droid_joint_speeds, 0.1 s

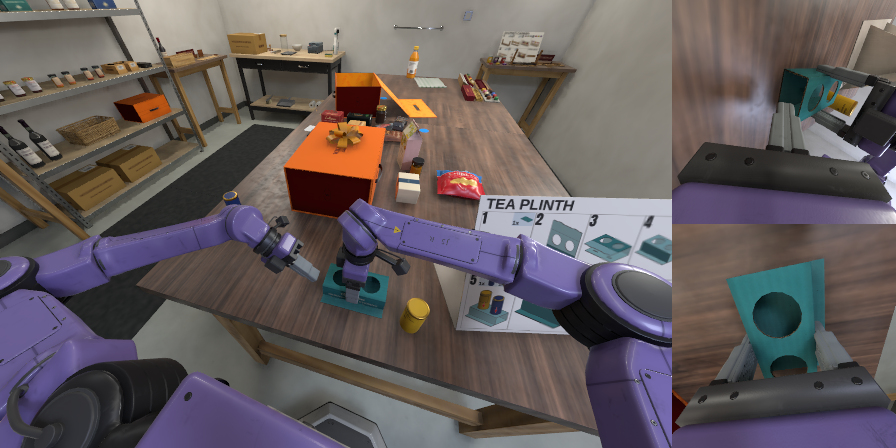R joints 97 6 86 93 64 104 139, 410 83 29, 1 0 -100, -100 -9 -1, 70. L joints 108 89 65 129 109 62 12, 391 189 41, 7 -74 -67, 5 -67 74, 0. Torso joints 705. Base. Camera 125 28 524, 66 25 -71, 35 -94 0

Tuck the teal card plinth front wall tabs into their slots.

[0.00, 0.00, 0.00, 0.00, 0.00, 0.00, 0.00, 0.31, 0.00, 0.00, 0.00, 0.00, 0.00, 0.00, 0.00, 1.00, 0.000, 0.000, 0.000, 0.00]
